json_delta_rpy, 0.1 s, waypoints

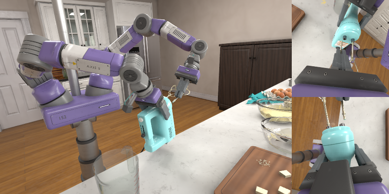R 506 166 178, -15 50 -85, 96 29 0, 80. L 495 301 222, 1 -61 -79, -92 -32 24, 4. Camera 979 -208 427, -79 55 -28, 59 81 -8

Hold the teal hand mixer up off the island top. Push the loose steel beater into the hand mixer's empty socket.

{"right": {"position": {"x": 0.1, "y": -0.6, "z": 2.7}, "rotation": {"roll": 0.1, "pitch": -0.1, "yaw": -0.5}, "grip": 0.75}, "left": {"position": {"x": -5.3, "y": -17.4, "z": -0.9}, "rotation": {"roll": 0.0, "pitch": 0.1, "yaw": -0.1}, "grip": 0.00}}
